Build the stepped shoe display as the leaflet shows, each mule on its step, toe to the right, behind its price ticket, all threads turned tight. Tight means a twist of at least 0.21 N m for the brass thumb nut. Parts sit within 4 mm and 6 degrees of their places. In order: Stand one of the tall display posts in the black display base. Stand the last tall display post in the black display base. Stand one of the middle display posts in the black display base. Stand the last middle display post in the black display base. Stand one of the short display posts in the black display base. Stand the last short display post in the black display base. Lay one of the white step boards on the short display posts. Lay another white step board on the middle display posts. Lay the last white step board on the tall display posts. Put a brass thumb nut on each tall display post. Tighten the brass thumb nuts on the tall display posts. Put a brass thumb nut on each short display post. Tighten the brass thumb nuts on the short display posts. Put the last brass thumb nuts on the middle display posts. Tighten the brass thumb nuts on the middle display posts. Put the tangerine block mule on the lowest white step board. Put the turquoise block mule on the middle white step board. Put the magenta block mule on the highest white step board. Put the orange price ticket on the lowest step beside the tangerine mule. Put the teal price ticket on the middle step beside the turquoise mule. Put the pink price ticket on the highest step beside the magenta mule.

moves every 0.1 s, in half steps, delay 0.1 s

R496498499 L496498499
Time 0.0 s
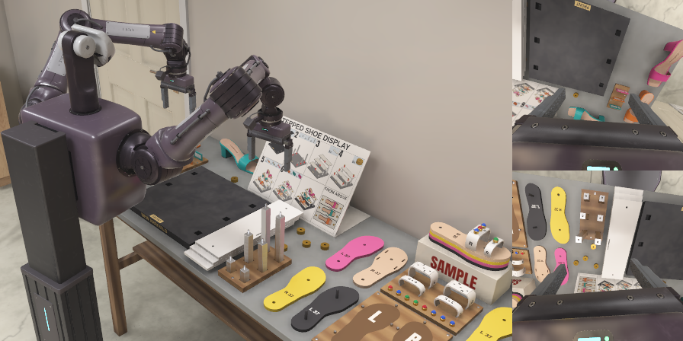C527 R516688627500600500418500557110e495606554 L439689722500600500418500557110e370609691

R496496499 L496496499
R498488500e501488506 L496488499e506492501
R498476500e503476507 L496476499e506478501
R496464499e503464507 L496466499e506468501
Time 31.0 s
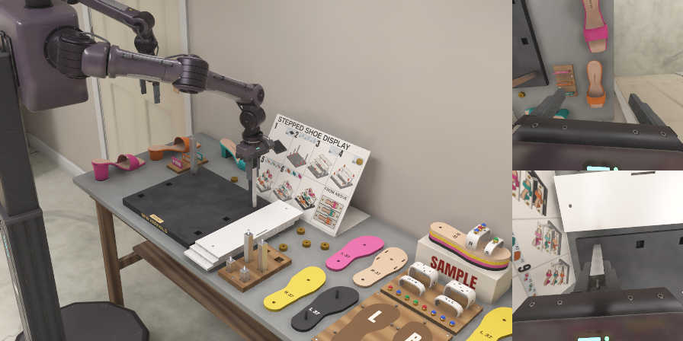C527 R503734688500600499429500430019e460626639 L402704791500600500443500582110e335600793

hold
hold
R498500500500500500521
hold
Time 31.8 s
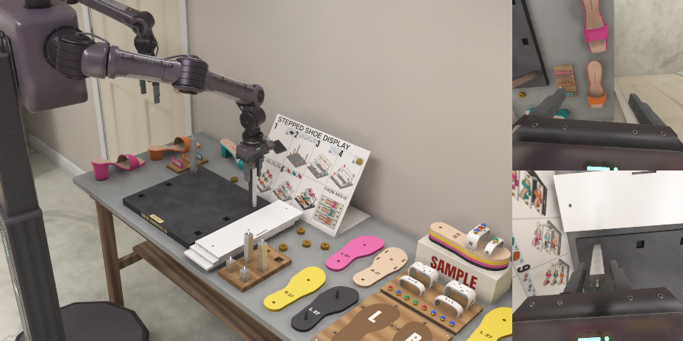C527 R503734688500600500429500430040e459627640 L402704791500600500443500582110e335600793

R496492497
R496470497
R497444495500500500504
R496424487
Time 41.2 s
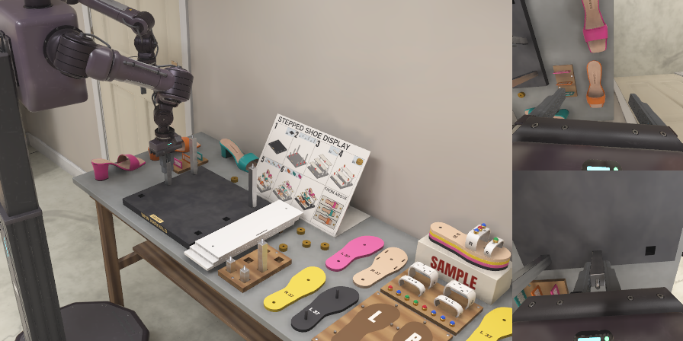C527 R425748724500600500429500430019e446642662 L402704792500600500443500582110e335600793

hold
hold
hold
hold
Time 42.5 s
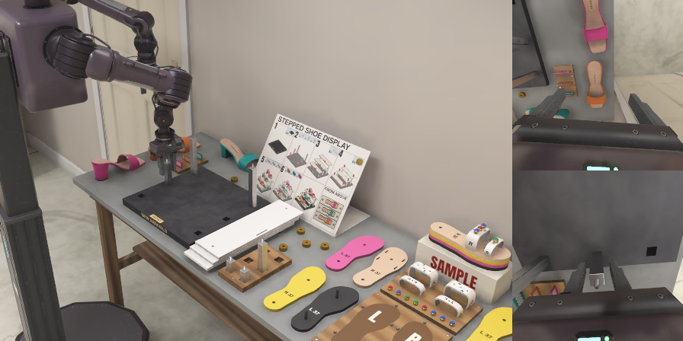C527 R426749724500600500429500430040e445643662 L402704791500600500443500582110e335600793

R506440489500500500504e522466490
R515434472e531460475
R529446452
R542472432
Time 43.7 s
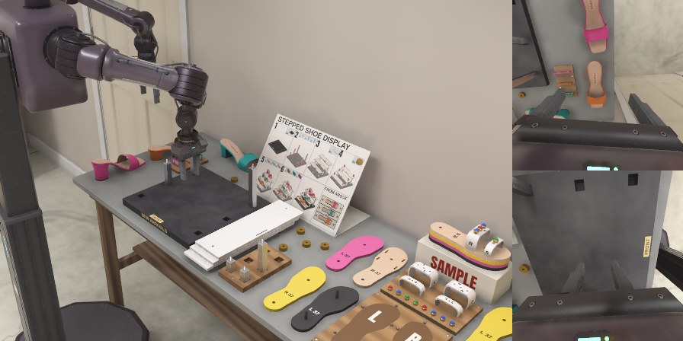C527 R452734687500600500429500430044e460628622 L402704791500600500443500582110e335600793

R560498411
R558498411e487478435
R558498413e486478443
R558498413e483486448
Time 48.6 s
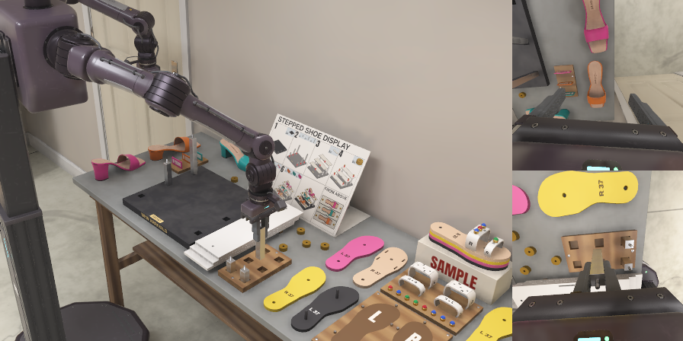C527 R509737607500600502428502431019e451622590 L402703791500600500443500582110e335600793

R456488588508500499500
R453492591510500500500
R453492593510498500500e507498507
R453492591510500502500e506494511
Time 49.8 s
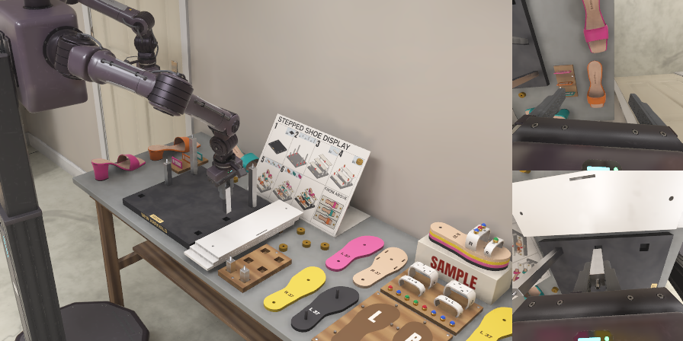C527 R482737663500598522428515432019e453623593 L402704791500600500443500582110e335600793

R494524501
R498506500
hold
R498498498500500498500
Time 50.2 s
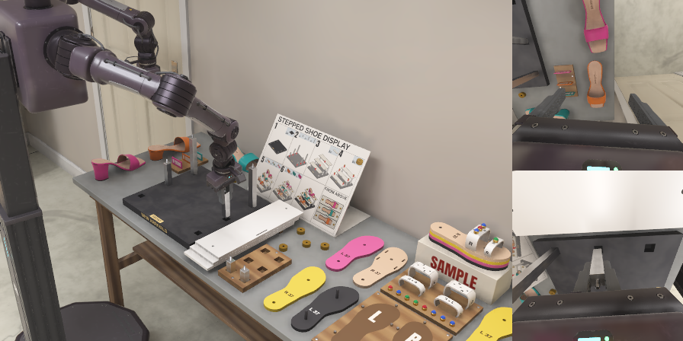C527 R482741664500597522428516432019e454625597 L402704791500600500443500582110e335600793

hold
hold
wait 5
R498504500
R498512500502498502500
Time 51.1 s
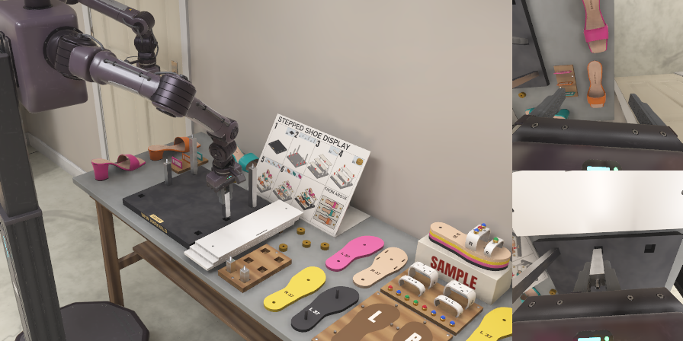C527 R482741664501597522428516432019e454625596 L402704791500600500443500582110e335600793

R498512500
R500506498
R499502496
R497502493498500500500
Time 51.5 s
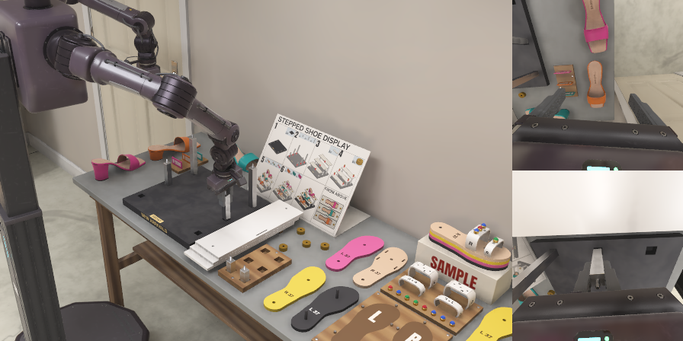C527 R482744664499597523429516432019e454626598 L402704791500600500443500582110e335600793

R496504499488500500500
R498506510478500500500
R497512516471500501500
R497514516471500501500
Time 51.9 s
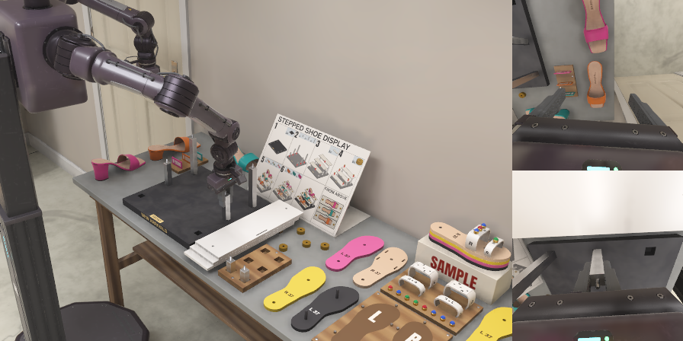C527 R482745664500599515429510431019e456627603 L402703791500600500443500582110e335600793

R498514512482500499500
R497514506492500499500
R496508499
hold
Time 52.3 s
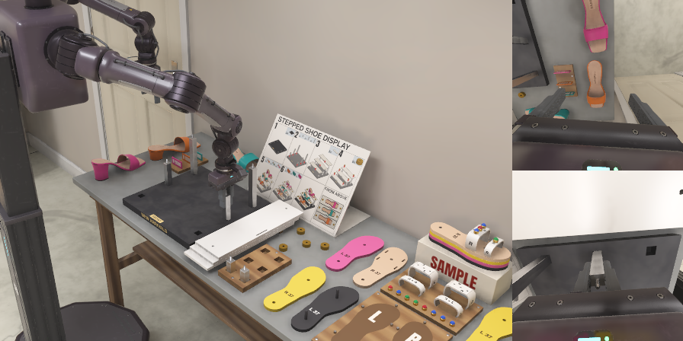C527 R482749667499600500429499430019e459630615 L402704791500600500443500582110e335600793

hold
hold
R498498500500500500521
hold
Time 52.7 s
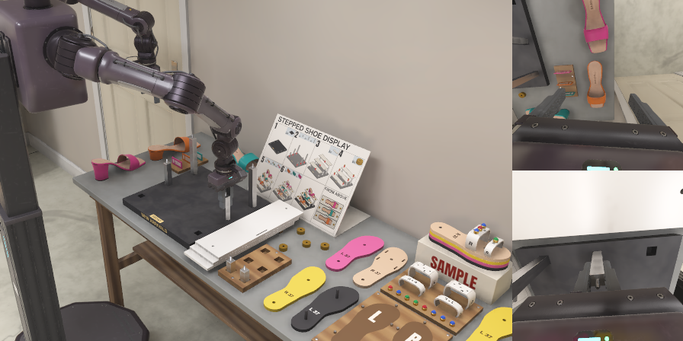C527 R482749667499600500429500430019e459630615 L402704791500600500443500582110e335600793

hold
hold
hold
hold
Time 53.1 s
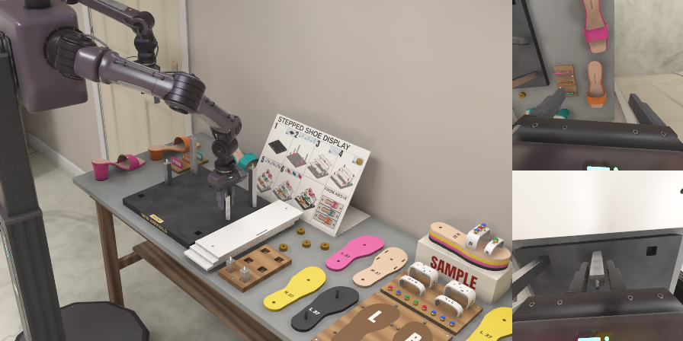C527 R482749667500600501429500430038e459630615 L402704791500600500443500582110e335600793

R500494500
R500474500
R498450498
R497428491
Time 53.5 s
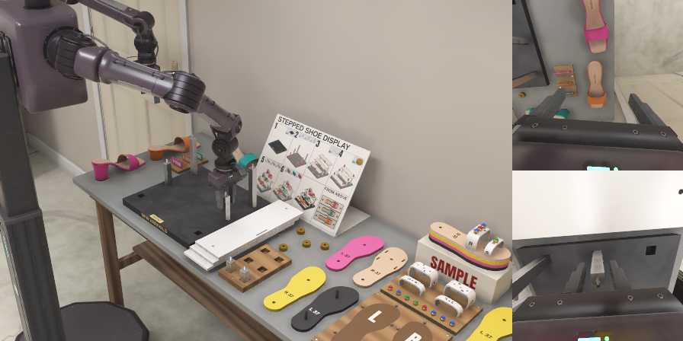C527 R482747667500600500429500430040e459629614 L402704791500600500443500582110e335600793

R499422482500500500504
R501442460
R504472434
R507500416e484484452
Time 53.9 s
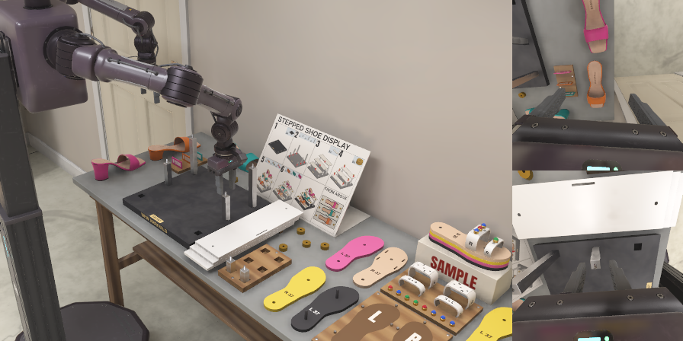C527 R482732663500600501429501430043e458622604 L402704791500600500443500582110e335600793

R509518406
R507526404
R507528402
R509526404
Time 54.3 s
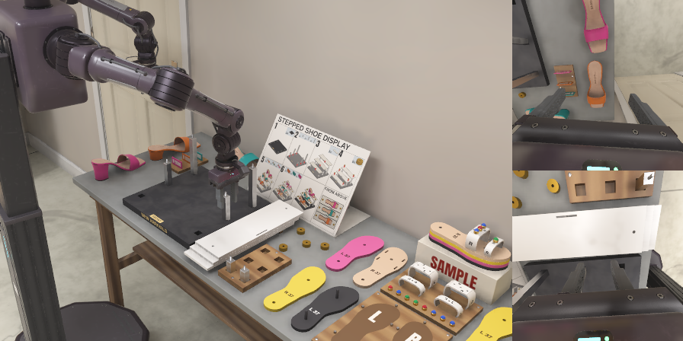C527 R484735643499600501429500430044e453620592 L402704791500600500443500582110e335600793

R507526404
R507526404
R507526404
R509526406
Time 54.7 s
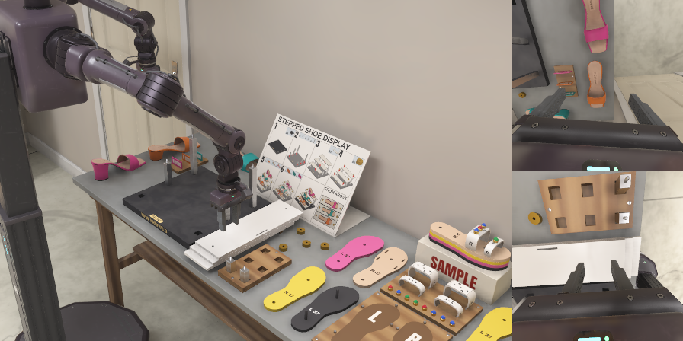C527 R487741622499600501429500430044e447620584 L402704791500600500443500582110e335600793

R508524412498502498500
R504522432
R502520456
R500512478
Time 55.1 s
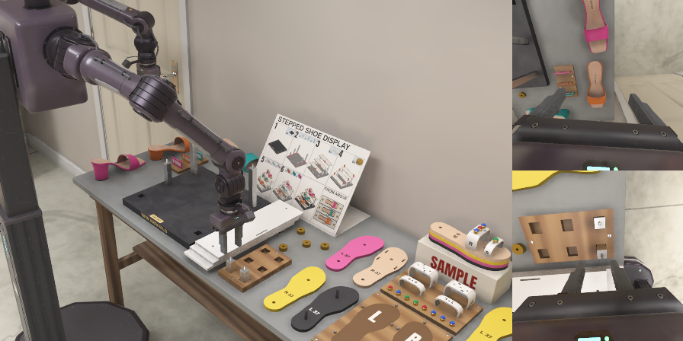C527 R489747603500600500428500430044e444621580 L402703791500600500443500582110e335600793

hold
hold
hold
hold
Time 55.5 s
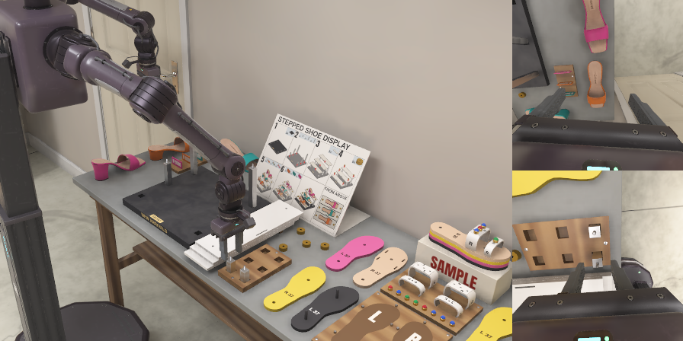C527 R489749600500600500428500430044e444621580 L402704791500600500443500582110e335600793

hold
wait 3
R495522503
R493546505e526526537
R493554505500502500500e523528541
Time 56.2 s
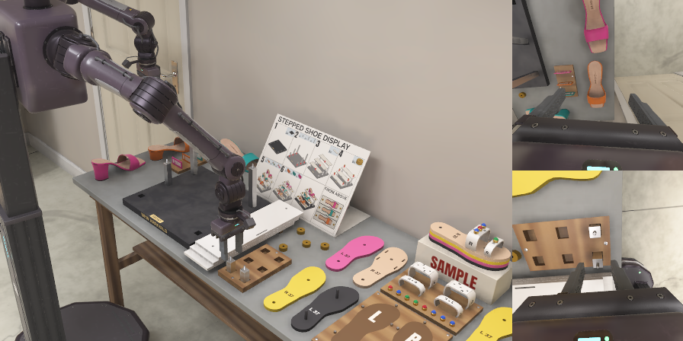C527 R489751600500600500428500431044e445622581 L402703791500600500443500582110e335600793

R499544506500502500500e514532533
R496524501e509522520
R496506501
hold
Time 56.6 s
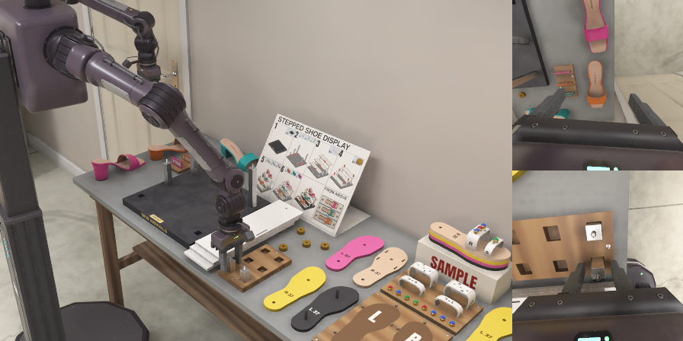C527 R489761601499600500428499431044e448628587 L402704791500600500443500582110e335600793

R496496499500500500460
R498496500500500500460
R498498500500500498460
R498498502
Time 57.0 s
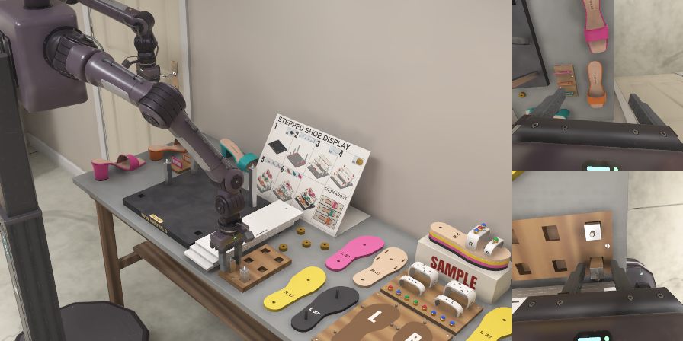C527 R489761601499600500428500431044e448628588 L402703791500600500443500582110e335600793

R498498500500500500500
R498498502500500500468
hold
hold
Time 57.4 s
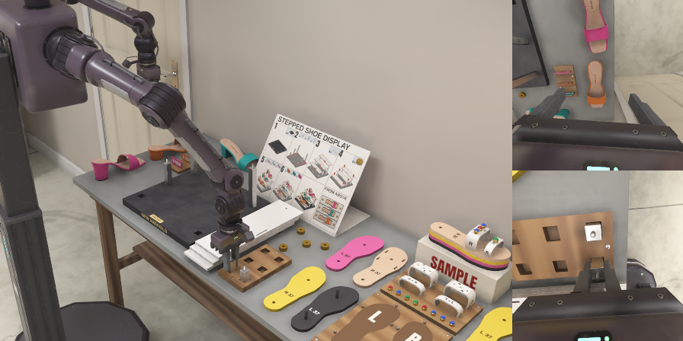C527 R489761601500600500428500431019e448628587 L402704791500600500443500582110e335600793

R498494500
R498472500
R495448503
R483436515
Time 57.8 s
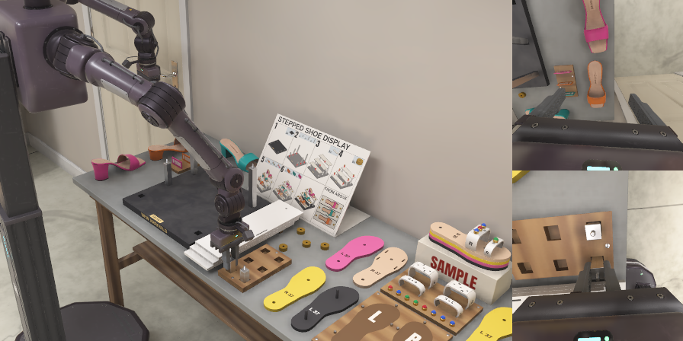C527 R489758601500600500428500431019e448626586 L402704791500600500443500582110e335600793

R470438531502500500500
R454458551504500501500
R443480569504500501500
R435494578504500501500
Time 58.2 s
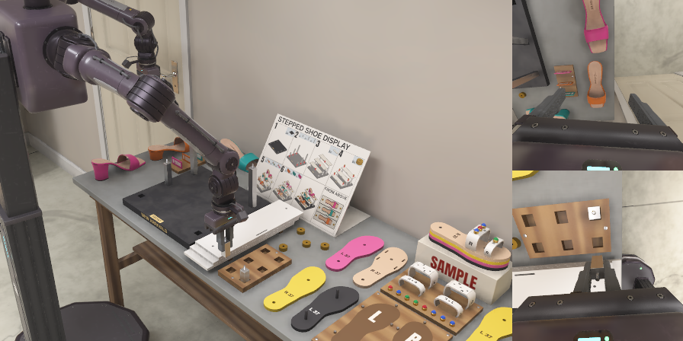C527 R483747608500600502427501431019e443619578 L402703791500600500443500582110e335600793

R433496581506500501500
R430496583506498501500
R428496583506498499500e515506519
R428496583506500499500
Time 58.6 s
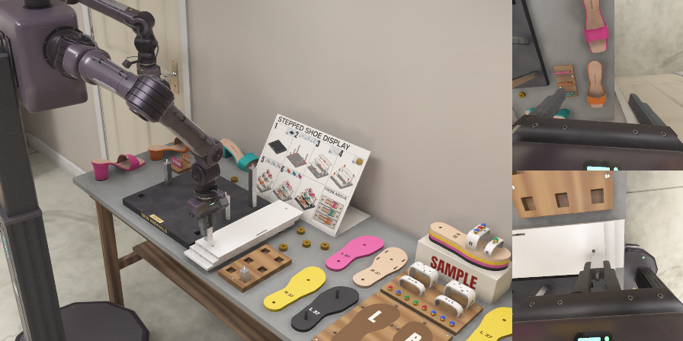C527 R469746626500600505428503431019e443620578 L402704791500600500443500582110e335600793

R428496583506500501500
R428496583506500501500
R432496583506500499500
R431496581506498499500
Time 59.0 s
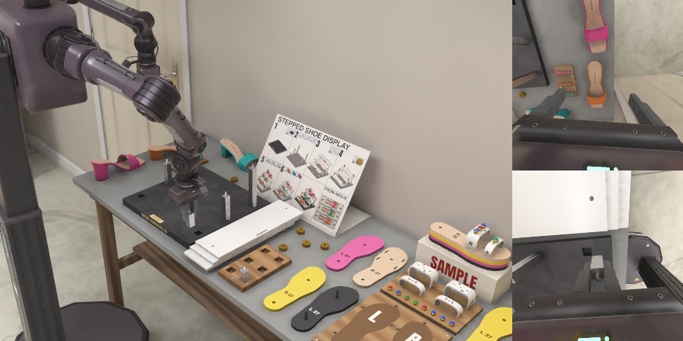C527 R453745644500600509428506431019e447623584 L402704791500600500443500582110e335600793

R429496581506498501500e529524556
R430496583506500501500
R432496583504500499500
R429496581504500499500
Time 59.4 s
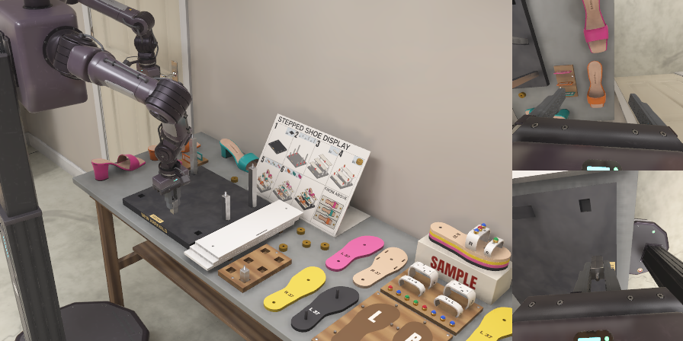C527 R438745662500599514428509431019e452628594 L402704791500600500443500582110e335600793

R431496581506500499500
R431496581506498501500e512536581
R431496581506498501500e509534589
R433496581506500499500
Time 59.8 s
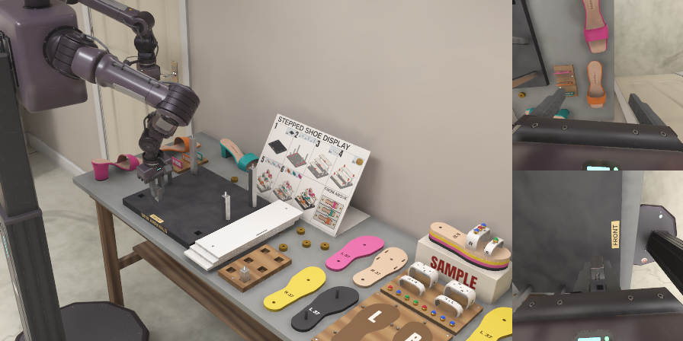C527 R422744680500598517429512431019e455637611 L402704791500600500443500582110e335600793

R433498580506500499500
R439510570
R449524558504500501500
R469536535e482528546
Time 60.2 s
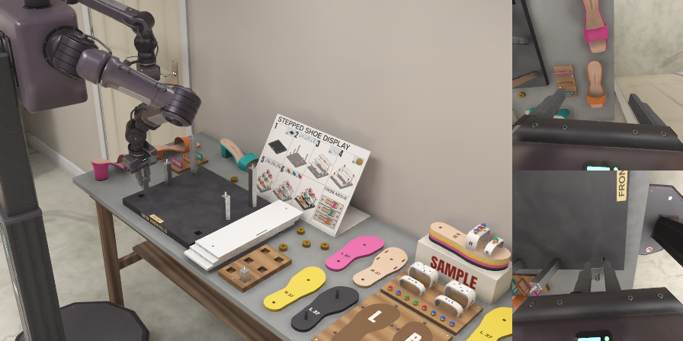C527 R408745698500598521429515431019e453646629 L402704791500600500443500582110e335600793

R488542512e488518524
R498526500
hold
R499500496
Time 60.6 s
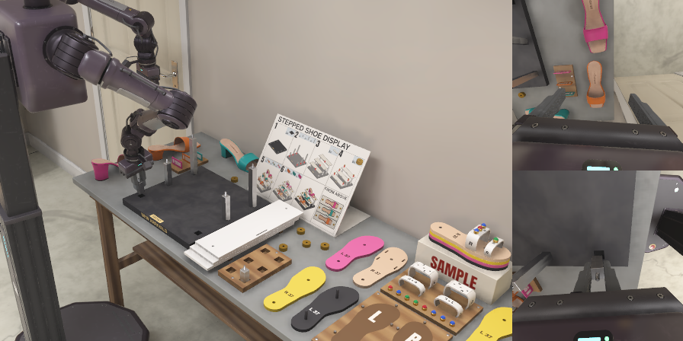C527 R404752703500598522429515432019e450651635 L402704791500600500443500582110e335600793

hold
hold
hold
hold
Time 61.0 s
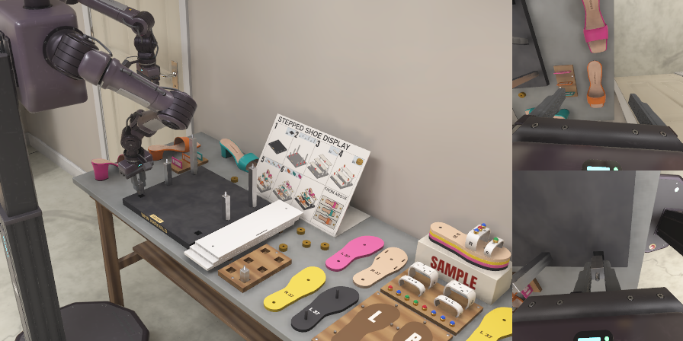C527 R404752703500598522429515432019e450651635 L402704791500600500443500582110e335600793

R501498496
hold
hold
hold
R500508498500500498500
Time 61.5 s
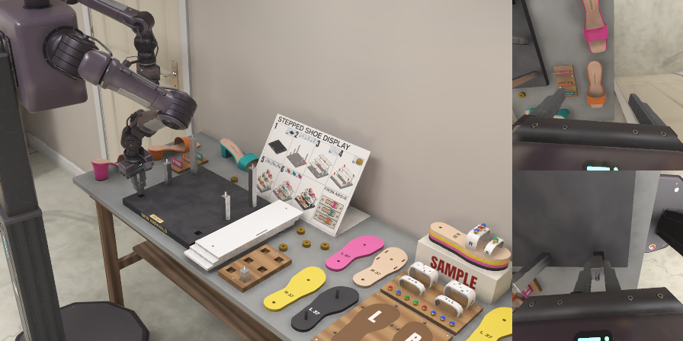C527 R404752702500598522429515432019e450651635 L402704791500600500443500582110e335600793

R501516496499500496500
R499512496
R500506498
R499504494
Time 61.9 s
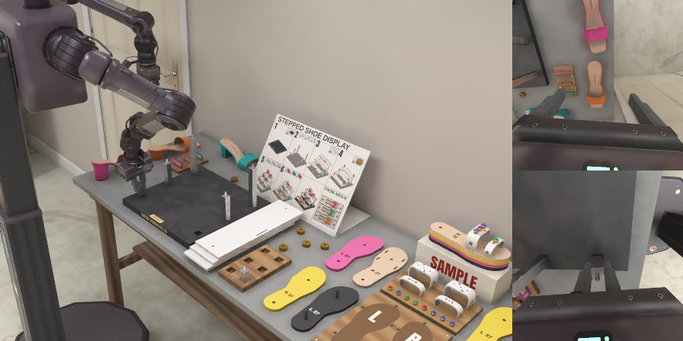C527 R404755702501598522429516431019e449652636 L402704791500600500443500582110e335600793

R499502492
R501504496490500500500
R500510500478500500500
R500516502472500499500
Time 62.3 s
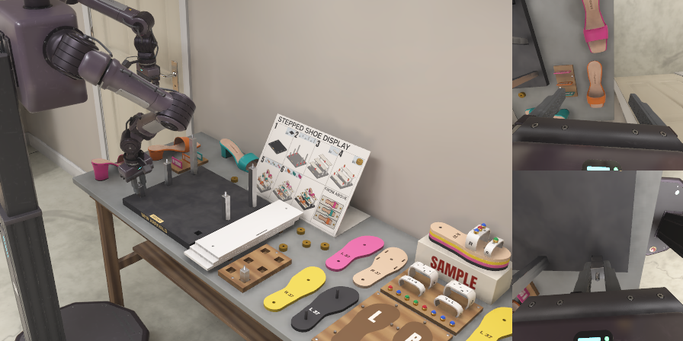C527 R404756702501598519429514431019e449653637 L402704791500600500443500582110e335600793

R500516502471500501500
R500516502482500501500
R498514500
R500508498
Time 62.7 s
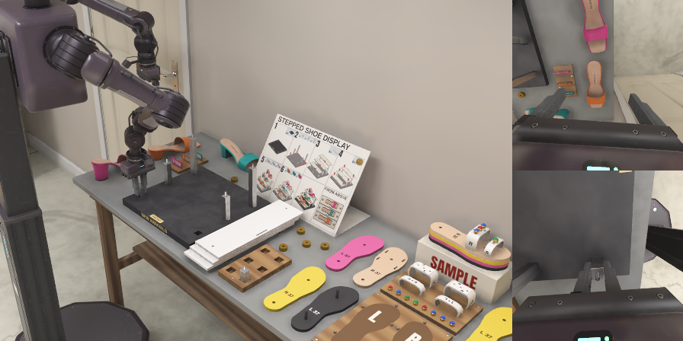C527 R404759703501600500429500430019e443656649 L402704792500600500443500582110e335600793

hold
hold
hold
R498502498498500500521
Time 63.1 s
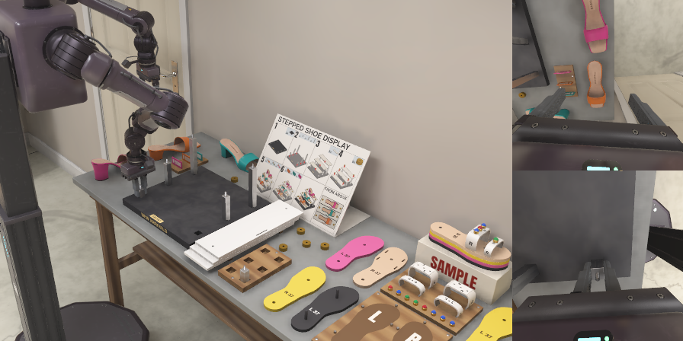C527 R404760703501600500429501430019e443657649 L402704791500600500443500582110e335600793

hold
hold
hold
hold
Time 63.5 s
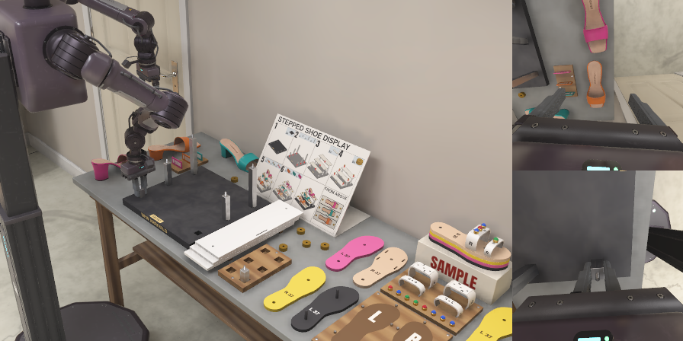C527 R404760703501600499429500430020e442657649 L402704791500600500443500582110e335600793

hold
R500494498
R503472492
R511452484502500500504
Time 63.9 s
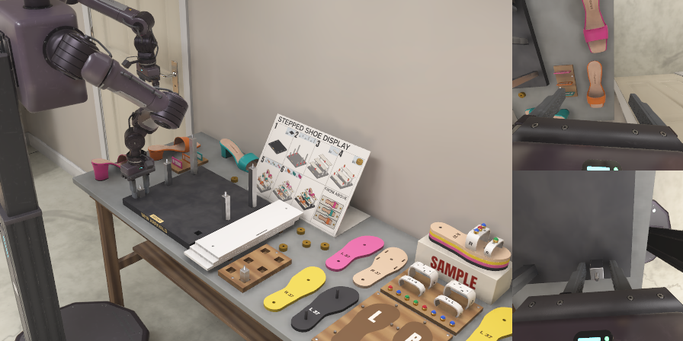C527 R404760703501600499429500430040e442657649 L402704791500600500443500582110e335600793

R529456462e535468464
R549470442
R560484425
R564494416
